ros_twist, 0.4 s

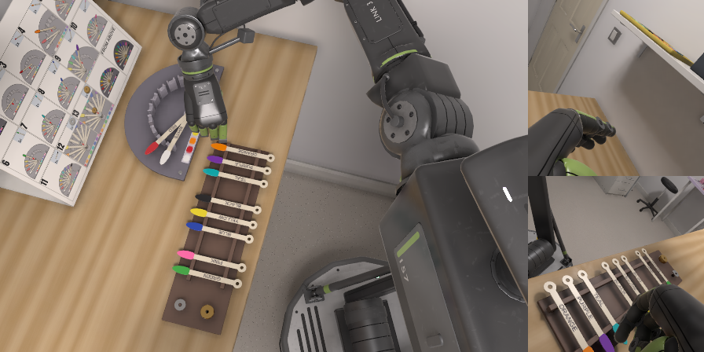R 325 -443 89, -1 -1 -100, -5 100 -1, 5, tips 17 33 106, 18 62 108, 7 44 74, -10 40 65, -21 39 59. L 491 129 412, 70 -62 -35, -65 -76 3, 96, tips 15 12 123, 21 -106 124, 4 -106 125, -13 -107 122, -28 -104 102. Base. Camera 309 59 1035, -6 -37 -93, -98 18 -1

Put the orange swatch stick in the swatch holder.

right_twist: {linear: {x: -0.146, y: 0.097, z: -0.055}, angular: {x: -0.01, y: 0.02, z: -1.05}}
right_gripper: {position: 0.005}
right_thumb: {thumb_x: 0.000, thumb_y: 0.000, thumb_z: 0.000}
right_index: {index_x: 0.000, index_y: 0.000, index_z: 0.000}
right_middle: {middle_x: 0.000, middle_y: 0.000, middle_z: 0.000}
right_ring: {ring_x: 0.000, ring_y: 0.000, ring_z: 0.000}
right_little: {little_x: 0.000, little_y: 0.000, little_z: 0.000}
left_twist: {linear: {x: 0.000, y: 0.002, z: 0.000}, angular: {x: 0.00, y: 0.00, z: 0.00}}
left_gripper: {position: 0.096}
left_thumb: {thumb_x: 0.000, thumb_y: 0.000, thumb_z: 0.000}
left_index: {index_x: 0.000, index_y: 0.000, index_z: 0.000}
left_middle: {middle_x: 0.000, middle_y: 0.000, middle_z: 0.000}
left_ring: {ring_x: 0.000, ring_y: 0.000, ring_z: 0.000}
left_little: {little_x: 0.000, little_y: 0.000, little_z: 0.000}
cmd_vel: {linear: {x: 0.000, y: 0.000}, angular: {z: 0.000}}
